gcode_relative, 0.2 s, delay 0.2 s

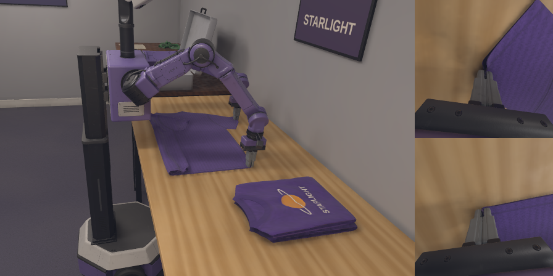R 512 -402 815, -4 0 -100, -100 1 4, 4. L 644 104 818, -4 0 -100, -100 1 4, 3. Base. Camera -50 -1514 1494, 28 86 -42, 96 -28 6

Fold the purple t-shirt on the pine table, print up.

T1 G91 G1 X-4.1 Y0.0 Z6.0 A-0.3 B-0.6 C0.1 S4.5
T2 G91 G1 X-8.1 Y0.4 Z15.8 A-0.2 B-0.6 C0.0 S3.4
